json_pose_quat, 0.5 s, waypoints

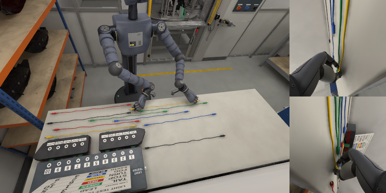R 549 -152 11, -11 -80 -59, 99 -16 4, 0, tips 14 36 124, 16 58 126, 6 44 66, -10 40 58, -21 40 53. L 638 384 11, 15 80 -59, -99 16 -4, 0, tips 14 -37 124, 16 -59 125, 7 -45 66, -9 -40 58, -21 -39 53. Base. Camera 1083 -310 908, -55 25 -79, 34 94 6
{"right": {"position": [0.549, -0.152, 0.011], "rotation": [0.307, 0.684, 0.570, -0.336], "gripper": 0.000, "thumb": [0.014, 0.036, 0.124], "index": [0.016, 0.058, 0.126], "middle": [0.006, 0.044, 0.066], "ring": [-0.010, 0.040, 0.058], "little": [-0.021, 0.040, 0.053]}, "left": {"position": [0.638, 0.384, 0.011], "rotation": [0.356, -0.585, 0.672, 0.282], "gripper": 0.000, "thumb": [0.014, -0.037, 0.124], "index": [0.016, -0.059, 0.125], "middle": [0.007, -0.045, 0.066], "ring": [-0.009, -0.040, 0.058], "little": [-0.021, -0.039, 0.053]}, "base": [0.000, 0.000, 0.000]}

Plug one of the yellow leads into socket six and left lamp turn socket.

{"right": {"position": [0.552, -0.144, 0.053], "rotation": [0.293, 0.694, 0.574, -0.322], "thumb": [0.015, 0.043, 0.122], "index": [0.017, 0.050, 0.123], "middle": [0.006, 0.045, 0.063], "ring": [-0.011, 0.042, 0.056], "little": [-0.021, 0.041, 0.051]}, "left": {"position": [0.636, 0.377, 0.053], "rotation": [0.345, -0.604, 0.668, 0.265], "thumb": [0.015, -0.043, 0.122], "index": [0.017, -0.051, 0.123], "middle": [0.007, -0.045, 0.063], "ring": [-0.010, -0.041, 0.056], "little": [-0.021, -0.041, 0.051]}}
